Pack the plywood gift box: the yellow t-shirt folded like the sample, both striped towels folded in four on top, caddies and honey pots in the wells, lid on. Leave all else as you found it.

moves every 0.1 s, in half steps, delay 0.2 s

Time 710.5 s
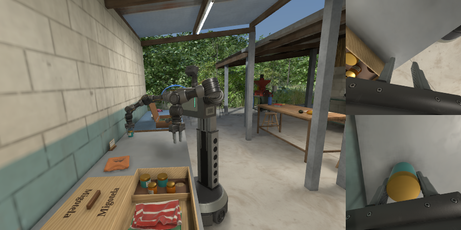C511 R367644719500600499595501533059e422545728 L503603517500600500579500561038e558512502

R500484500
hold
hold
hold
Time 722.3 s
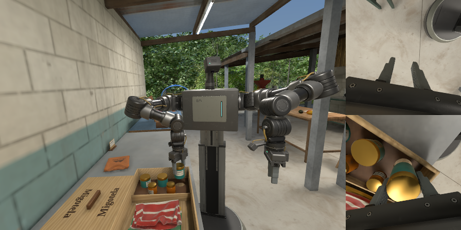C511 R503630465500600500572500569059e449533464 L595603398500600500529500596038e648512418

R500526500
R500516500e502506496
R500508502e502500496
hold
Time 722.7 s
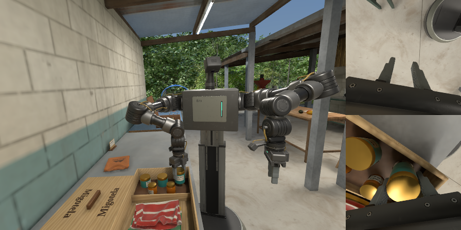C511 R503636465500600500572500569059e450538464 L595603398500600500529500596038e648512418

hold
R500498500
hold
R500502500
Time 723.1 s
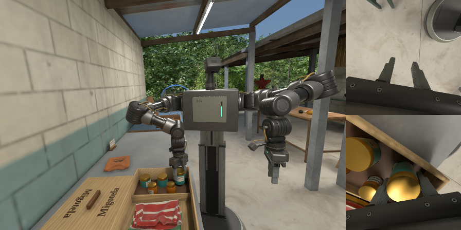C511 R503637465500600500572500569059e450538463 L595603398500600500529500596038e648512418

R500504498500498502500
R500506498
R500508500
R498510500
R498510500
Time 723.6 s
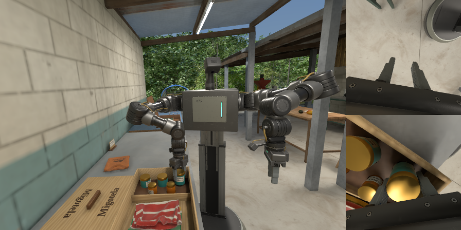C511 R503638465499600500571500570059e451538463 L595603398500600500529500596038e648512418

R500508500
R500508500
R500508500
R500508500
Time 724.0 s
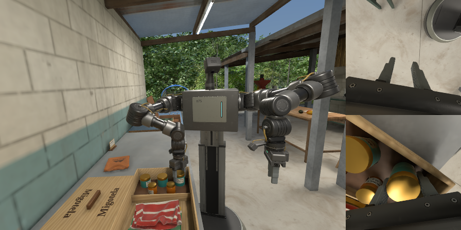C511 R503640465499600500571500570059e451540463 L595603398500600500529500596038e648512418

R500508502
R500508502
R500508500
R502508500
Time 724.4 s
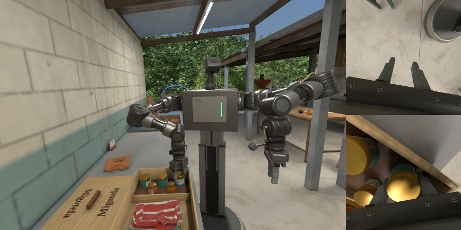C511 R503642465499600500571500570059e450542463 L595603398500600500529500596038e648512418

R502510500
R500510500
R500500500
hold
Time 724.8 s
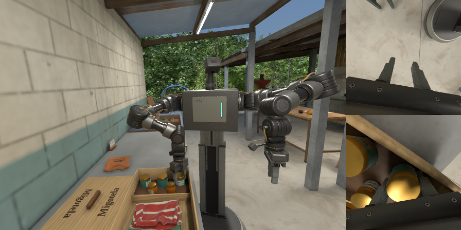C511 R503643465500600500571500570059e450543463 L595603399500600500529500596038e648512418

hold
hold
hold
hold
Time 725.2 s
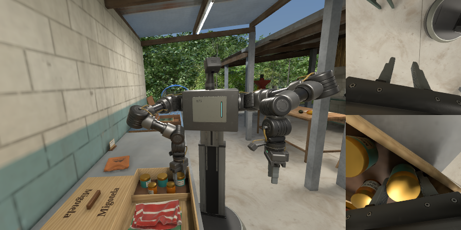C511 R503643465499600500571501570059e451543463 L595603398500600500529500596038e648512418

R500500500500500500510
R500500500500500500509
hold
hold
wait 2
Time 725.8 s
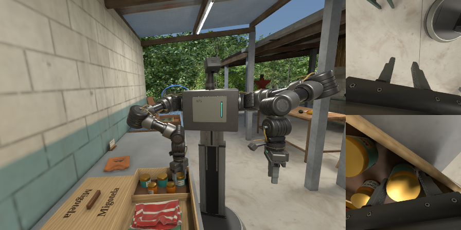C511 R503643465500600500571501570068e451543463 L595603398500600500529500596038e648512418

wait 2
R500484500
R500466500
R500442500
R498428500
R498420500500502498500
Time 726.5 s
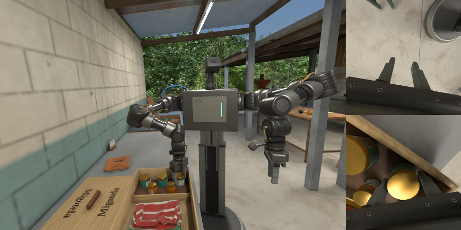C511 R503639465500600500571501570068e450539463 L595603398500600500529500596038e648512418

R496420498500502498497
R483426490502506500500
R469430483502510500494e475430530
R460434476502512500500
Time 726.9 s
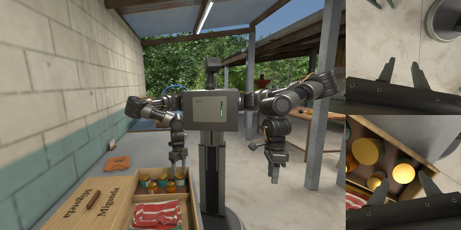C511 R502624465500600499572500569068e448526466 L595603398500600500529500596038e648512418

R456436474500514500500
R452442471500514500500
R449448469500516500496
R443462462500518500500
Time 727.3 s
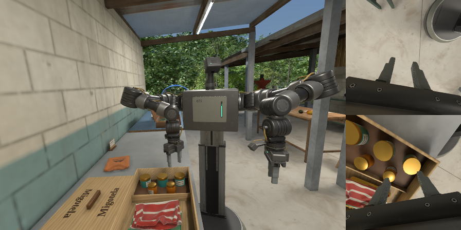C511 R495611460500600500578500563062e440514474 L595603398500600500529500596038e648512418

R438472458500520500500
R434480456500522500500
R432482455500522500497
R434482456500522502500
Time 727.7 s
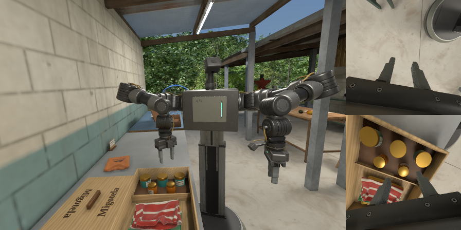C511 R483604453501600500585499553058e434511481 L595603398500600500529500596038e648512418

R434482458500522502500
R434482456500522500500e490488517
R434482456500522500496e495480516
R434480456500522500500e499482510
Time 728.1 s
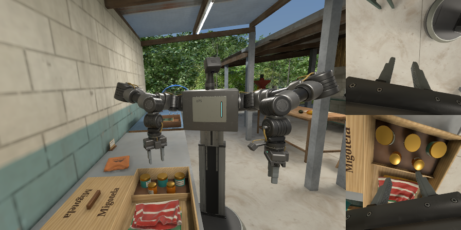C511 R471600444500600500592499540055e430510485 L595603398500600500529500596038e648512418

R436480458498520502500e499488506
R441484462498518502500
R451486467500516502500
R464490477500512500500
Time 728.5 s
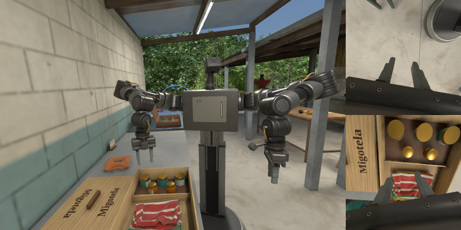C511 R459597437501600500596499528051e430508487 L595603398500600500529500596038e648512418

R475492484500508500500
hold
R496498498
R500500500
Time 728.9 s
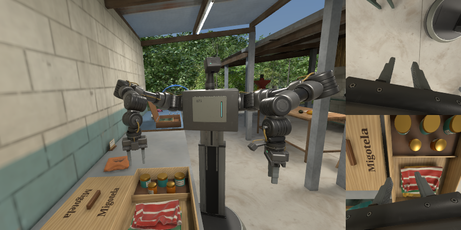C511 R451595432501600500598499520051e430508486 L595603398500600500529500596038e648512418

hold
hold
R484506502500502500500
R465512505500504500500
R439520510500506500500
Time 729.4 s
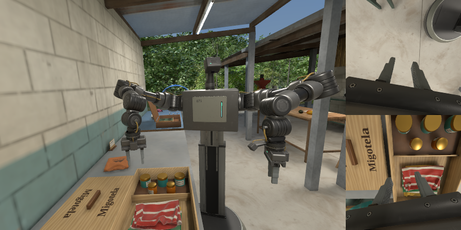C511 R450595431500600500598500519051e430508486 L595603398500600500529500596038e648512418

R422524513500508500500
R412528514500508500500
R412528514500508502500e478516524
R412528514500510502500e480516522
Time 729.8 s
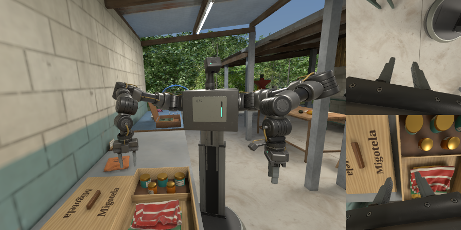C511 R437599433501600500599499514051e426512491 L595603398500600500529500596038e648512418

R414528514500510502500e485518515
R412528514500510500500e485522513
R412528514500508500500e487522511
R412528512498508500500e489524505
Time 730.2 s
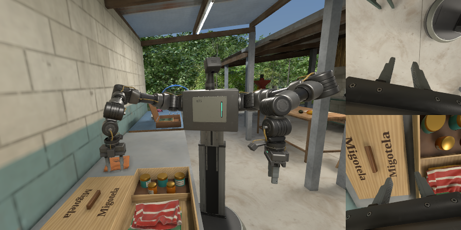C511 R422604436500600500600500509051e423514493 L595603398500600500529500596038e648512418

R414530512500508502500
R416532512500510502500
R423538511500508502500e497548490
R433552510500506500500
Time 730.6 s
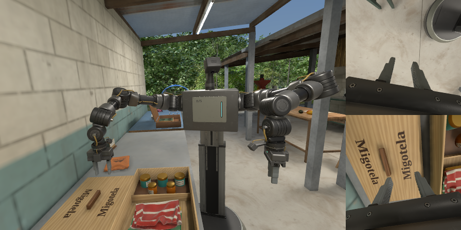C511 R403611438500600500600500503051e421521494 L595603398500600500529500596038e648512418

R443566509500504500500
R457566504
R469558505500502502500e505556484
R480542502e507548487
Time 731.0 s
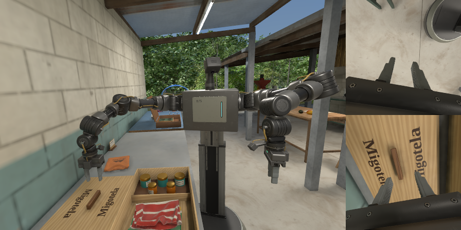C511 R391622440500600501600500499051e422532490 L594603398500600500529500596038e648512418

R486530503e507536491
R492514499e507518495
hold
R500498500
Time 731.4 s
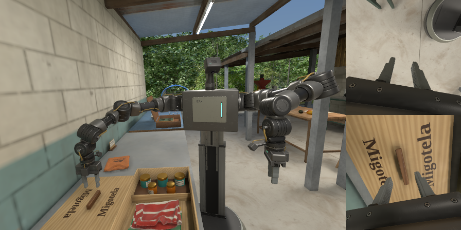C511 R388629441500600501600500499051e423539488 L595603398500600500529500596038e648512418

hold
hold
R500508498500502500497
R500518498500502500494
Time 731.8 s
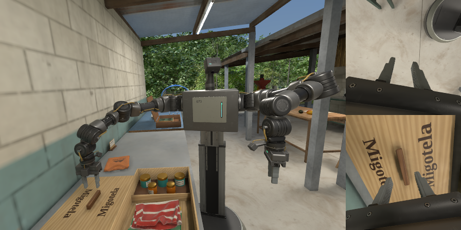C511 R388629441500600500600500499051e423539488 L595603398500600500529500596038e648512418

R500532498
R500540498498500500497
R500546498
R500546500500500500497
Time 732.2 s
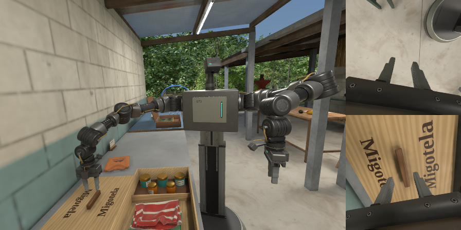C511 R388634440500600500600500498042e424543487 L595603398500600500529500596038e648512418

R500546500
R500544498500500500500
R500540500
R500532500
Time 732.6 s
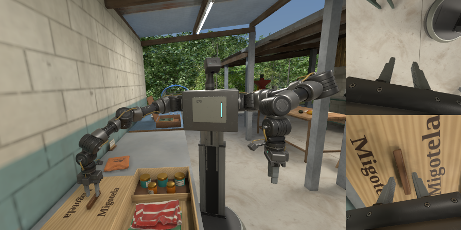C511 R388643440500600500600500498039e427551484 L595603398500600500529500596038e648512418

R500524500
R500518500500500500497
hold
hold
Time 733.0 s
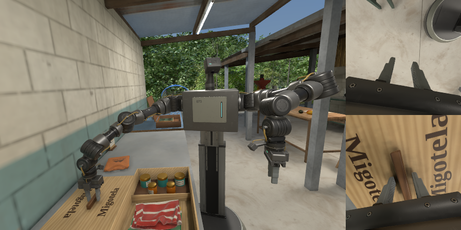C511 R388648440500600500600500498039e429555483 L595603398500600500529500596038e648512418

hold
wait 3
R500500500500500500464
hold
hold
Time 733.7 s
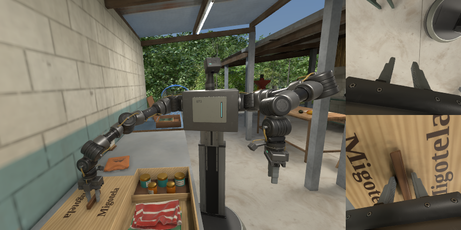C511 R388649440500600500600500498036e430556482 L595603398500600500529500596038e648512418

hold
hold
hold
hold
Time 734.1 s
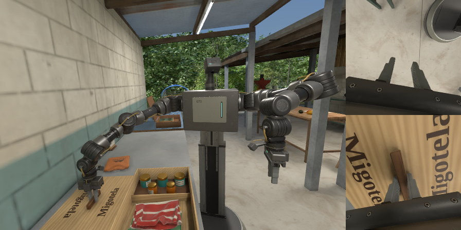C511 R388649440500600500600500498018e430556482 L595603398500600500529500596038e648512418

hold
R500494502
R502488502
R502482500
R502478498
R502476500498500500500
R502474500
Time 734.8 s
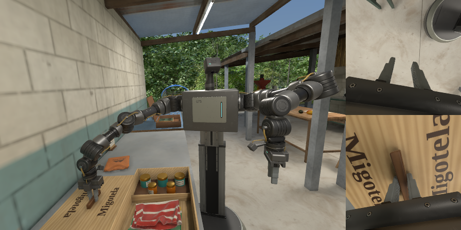C511 R388648440500600500600500498018e429555483 L594603398500600500529500596038e648512418

hold
hold
hold
hold
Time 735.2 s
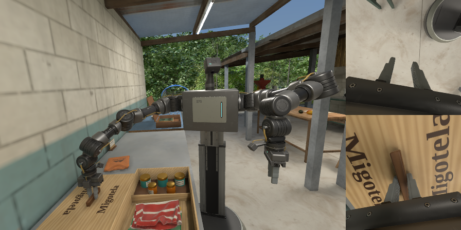C511 R388645440500600500600500498018e427552485 L594603398500600500529500596038e648512418

hold
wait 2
R502492502
hold
hold
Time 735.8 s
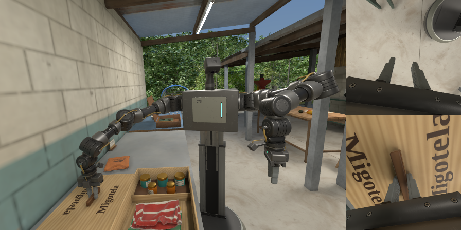C511 R388645440500600500600500498018e427552485 L594603398500600500529500596038e648512418

hold
R500480500
R500464500
R500442500
R502430502
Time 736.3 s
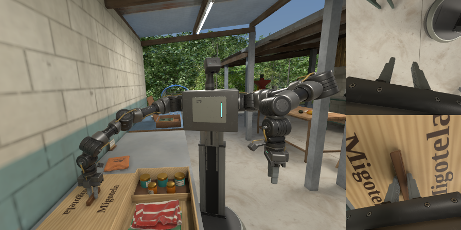C511 R388643440500600500600500498018e426549485 L594603398500600500529500596038e648512418

R502422500500500500500
R500420498
R500422498e493446505
R504424496e497450508
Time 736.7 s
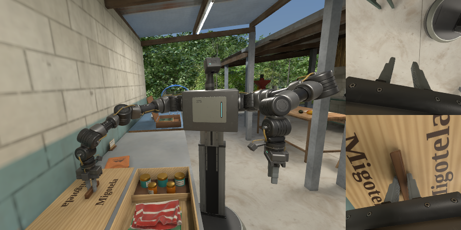C511 R388631440500600500600500498018e423540488 L594603398500600500529500596038e648512418

R516432498e495452510
R531446495e495462512 Le500502500
R549462489500500500500e493466515
R564478486e493480515
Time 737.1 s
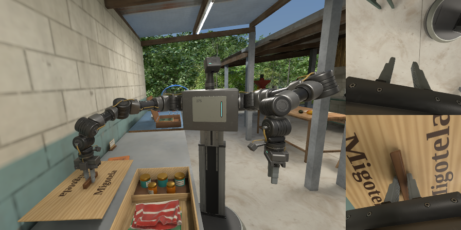C511 R389617439500600500600500498018e422531490 L594602398500600500529500596038e648511417

R572482483500500500500e495480512
R574486485
R574490487
R574492487e504484496
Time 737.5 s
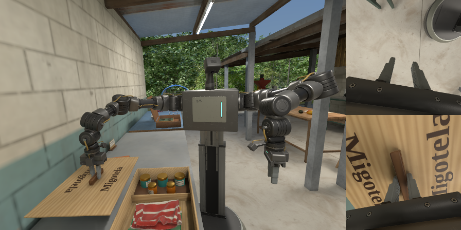C511 R401614436499600500600501497018e421528492 L594603398500600500529500596038e648512418

R572496487e509482491
R574496487e511484487
R576494487
R574494487
